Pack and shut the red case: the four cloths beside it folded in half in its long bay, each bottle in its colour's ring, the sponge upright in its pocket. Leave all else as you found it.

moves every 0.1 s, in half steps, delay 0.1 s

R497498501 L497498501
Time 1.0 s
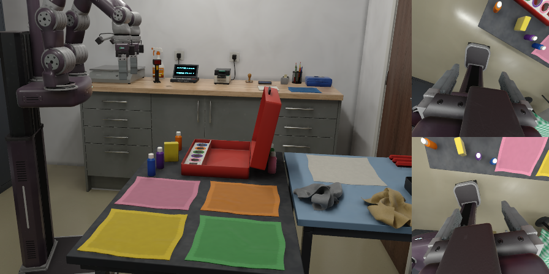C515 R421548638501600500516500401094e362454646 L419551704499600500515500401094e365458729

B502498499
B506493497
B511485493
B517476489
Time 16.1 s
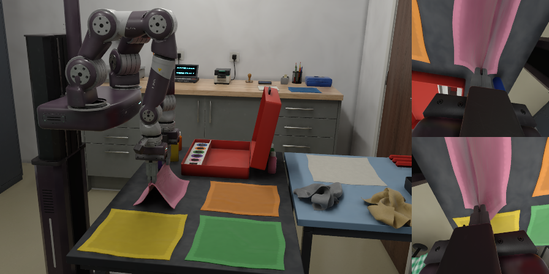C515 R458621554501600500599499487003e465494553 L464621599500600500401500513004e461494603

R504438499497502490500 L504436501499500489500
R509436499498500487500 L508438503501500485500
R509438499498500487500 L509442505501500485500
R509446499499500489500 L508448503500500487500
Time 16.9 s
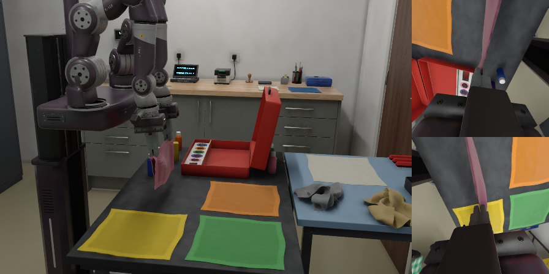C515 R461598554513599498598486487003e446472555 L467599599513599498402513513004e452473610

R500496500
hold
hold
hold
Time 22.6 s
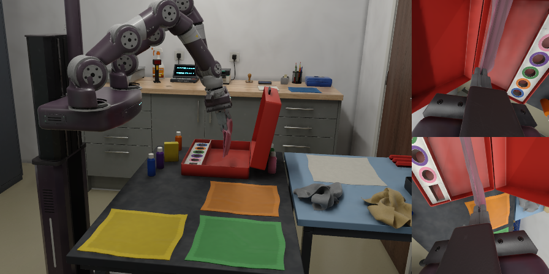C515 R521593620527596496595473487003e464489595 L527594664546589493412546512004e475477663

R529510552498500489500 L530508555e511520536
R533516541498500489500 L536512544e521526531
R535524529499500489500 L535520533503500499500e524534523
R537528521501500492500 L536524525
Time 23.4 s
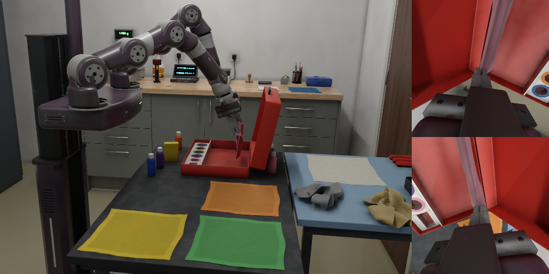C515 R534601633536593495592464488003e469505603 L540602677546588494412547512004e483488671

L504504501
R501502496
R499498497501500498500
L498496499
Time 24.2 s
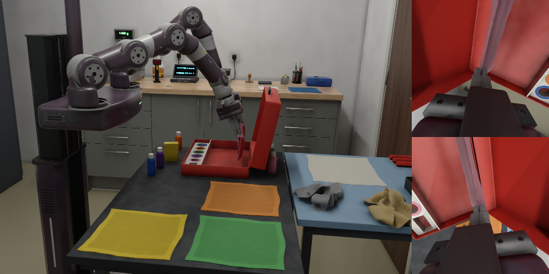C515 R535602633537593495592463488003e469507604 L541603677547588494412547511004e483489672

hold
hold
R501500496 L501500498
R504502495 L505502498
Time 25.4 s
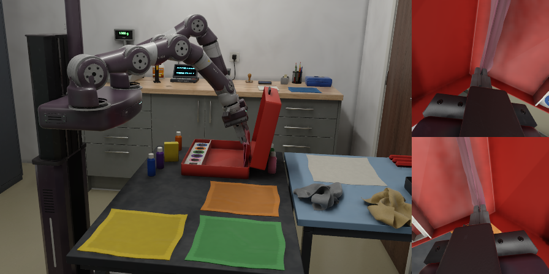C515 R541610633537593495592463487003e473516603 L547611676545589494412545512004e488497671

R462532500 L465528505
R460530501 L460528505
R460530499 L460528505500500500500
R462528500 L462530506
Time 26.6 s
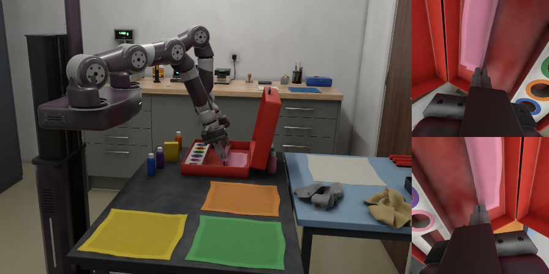C515 R520630635537593496592463488003e468520611 L526630679541591494410541512004e491508678

R468526500 L469526504501498503500
R473522499 L475520504
R478518497 L480516504
R480516497 L482514502502500501500
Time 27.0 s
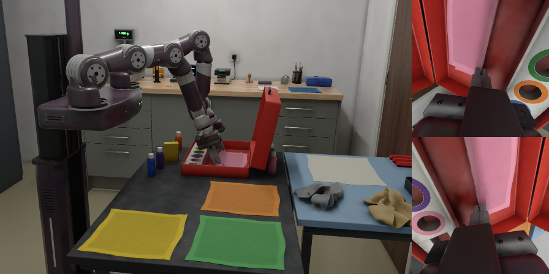C515 R514635636537593495592462488003e466523613 L520636680540592495409540512004e491513681

R486510497 L487508502
R491506497 L491504501
hold
hold
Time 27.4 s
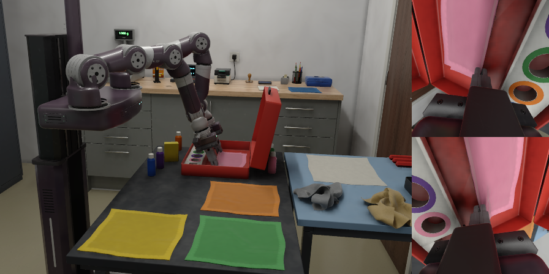C515 R513637637537593495592462488003e465524614 L518638680539592495409540512004e491515682

R496500494
hold
hold
R498500495500500500514 L498498499499500502514
hold
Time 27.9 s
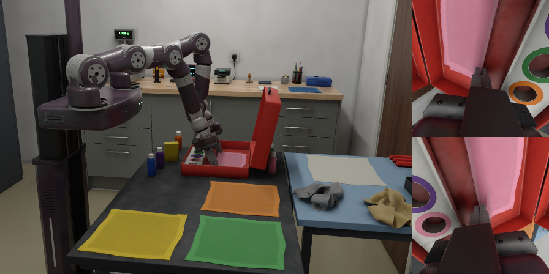C515 R512637636537593495592462488003e465524614 L518638680539592495409540512004e491515682

hold
L498496499
hold
hold
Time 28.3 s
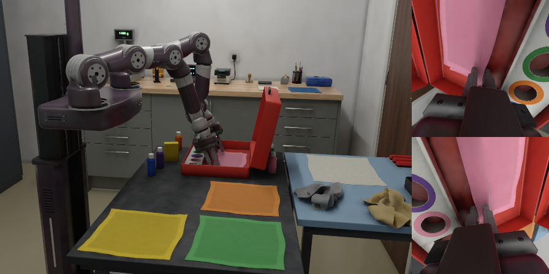C515 R512637636537593495592463488017e465524614 L518638680538592495409539512018e491515682

R496496499
R492490497 L494490500
R488480498499500502503 L489480501502500501500
R483464500 L483464500501500503500
R479452499501500504503 L479452499501500504505
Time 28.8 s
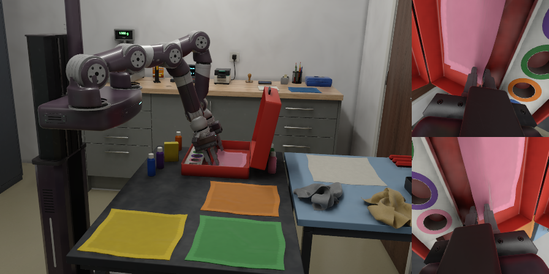C515 R511635636537593495592463488020e464520614 L517635681538592495408538512018e490511682

R482448498502500507500 L482448498502500507500
R487448494501500509505 L489448494501500509505
R493450485501500511500 L494448485501500511500
R495452477502500511500 L495452477501500511500
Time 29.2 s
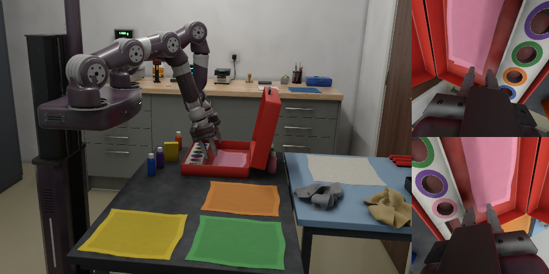C515 R508624636532595496594468488028e463510612 L514625680533594496407534512028e487500679

R494462475503500510500 L494462475501500509500
R494474481502500507500 L494474479502500507500
R495486490 L495486490
R497494497499500502503 L497494497499500502503
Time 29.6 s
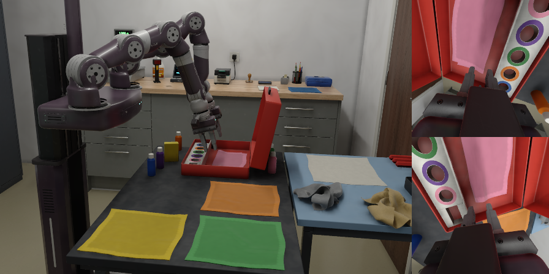C515 R508618632526596497596474488028e464504608 L514618676528596497405528513028e485494674

hold
hold
R499498497
hold
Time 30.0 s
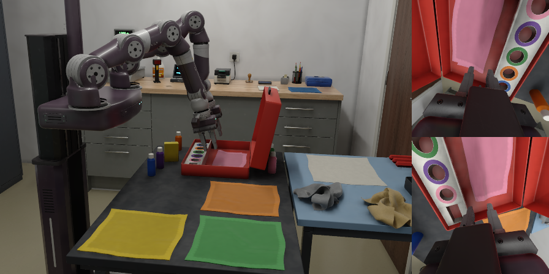C515 R508618632526597497596474488031e464504608 L514618676527596496405527512031e485494674

hold
hold
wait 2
R497498497 L498498495
R498498495
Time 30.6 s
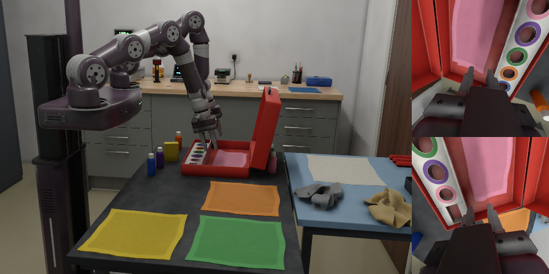C515 R508618632526597497596474488031e464504608 L514618676527596496405527512031e485494674

L498498495
hold
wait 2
R498496495 L498496495
R498494489499500502500 L497494490502500501503
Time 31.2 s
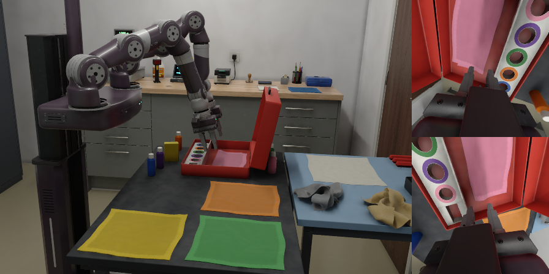C515 R508617631526597497596474488031e464504608 L514618676527596496405527512031e485494674

R498490482500500506500 L498490482504500501500
R498486474501500509504 L499486472504500501505
R497482465502500511500 L498480463504500501500
R496478456503500516504 L499478455506500502503
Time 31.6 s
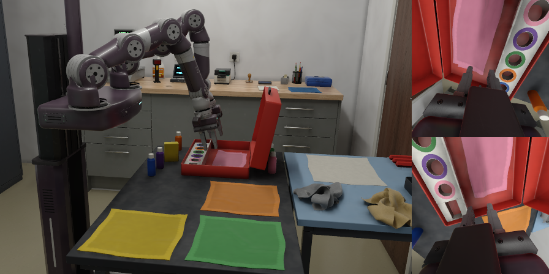C515 R508616628522597497597478487035e465502605 L514616673526596498404526513036e486492670

R497474448502500518500 L497476446506500502500
R495476439502500518503 L496476437503500503503
R492478430502500513500 L491480427499500504500
R487484420501500511500 L488484418495500502500
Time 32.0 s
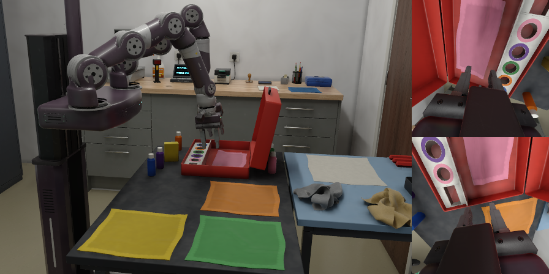C515 R507611618511599499599489487042e468497597 L513612662525597501404524513042e484487660

R484488410501500509500 L484488410494500504500
R482490405500500506505 L483490403495500509505
R479492400501500504500 L480492398494502513500
R478492399501500504500 L477492395494502517500
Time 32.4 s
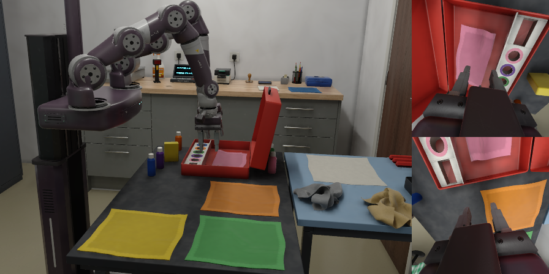C515 R505609600504600500599496487047e471491586 L511609645521598499403521513047e483485647

R476494399499500504500 L477492395498500518500
R476494399499500504503 L475494394500500519503
R473496400 L473496394503500516500
R471496399499500502500 L472496397503500516500
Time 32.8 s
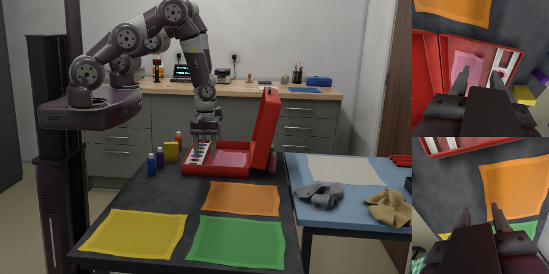C515 R500608576501600501599499487050e472486569 L506608621508600498401508513050e479485629

R471496401 L473496400502500511500
R472496404 L472498402501500509500
R469500407497500501500 L469500405
R466502408 L464500407
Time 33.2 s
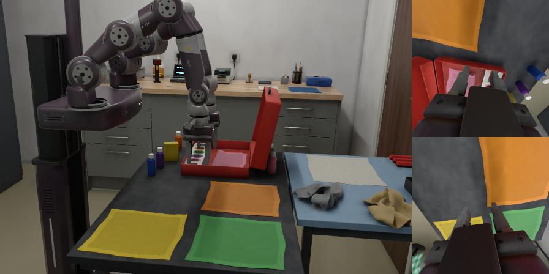C515 R495607558501600501599499487050e471484558 L501608603501600500401501513050e475487619

R459502410 L460502408
R455504410 L455504410
R448506412 L450508411
R445508413 L445510413
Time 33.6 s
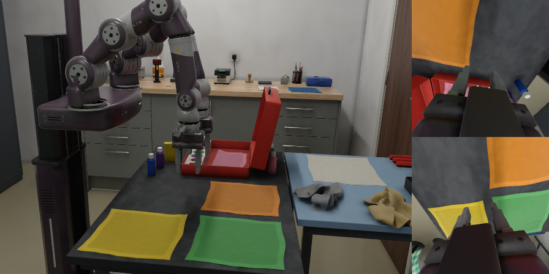C515 R487608539500600500599500487050e468484544 L493608584500600501401500513050e468490607

R443510415 L443510415
R440512416500500500500 L440512416
R439514418 L440514416
R439516418 L439516418
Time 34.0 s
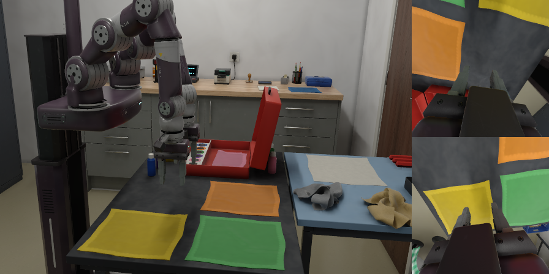C515 R476610521500600501599500487050e463485528 L481611566500600501401500513050e460494596

R441518420 L441516419
R442518423 L444518422
R447520427 L451520428
R453522433 L457522434
